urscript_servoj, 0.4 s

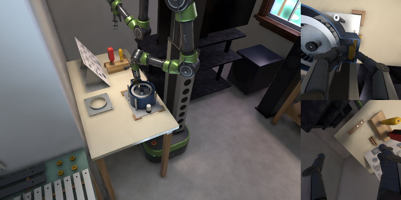R joints 65 -3 125 -34 -99 -133, 180 -577 1122, 0 1 -100, 57 82 1, 126, tips 0 -75 145, 12 74 146, -12 75 146. L joints -52 -20 110 27 -60 135, 232 -45 941, -1 1 -100, 1 -100 -1, 21, tips 0 20 145, 12 -18 147, -12 -18 147. Torso joints 823. Base. Camera 604 1048 1867, -29 -64 -71, -91 41 1
servoj([1.1357, -0.0438, 2.1886, -0.5925, -1.7200, -2.3191]) # right
rq_move(0) # right
set_thumb([0.000, -0.075, 0.145]) # right
set_index([0.012, 0.074, 0.146]) # right
set_middle([-0.012, 0.075, 0.146]) # right
servoj([-0.9085, -0.3515, 1.9206, 0.4742, -1.0439, 2.3581]) # left
rq_move(213) # left
set_thumb([0.000, 0.020, 0.145]) # left
set_index([0.012, -0.018, 0.147]) # left
set_middle([-0.012, -0.018, 0.147]) # left
set_torso([0.823])
set_base([0.000, 0.000, 0.0000])

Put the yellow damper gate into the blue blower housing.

set_thumb([0.000, -0.076, 0.145]) # right
set_middle([-0.012, 0.074, 0.146]) # right
servoj([-0.7370, -0.4539, 1.8864, 0.8922, -0.9018, 1.9310]) # left
set_index([0.012, -0.017, 0.146]) # left
set_middle([-0.012, -0.018, 0.146]) # left
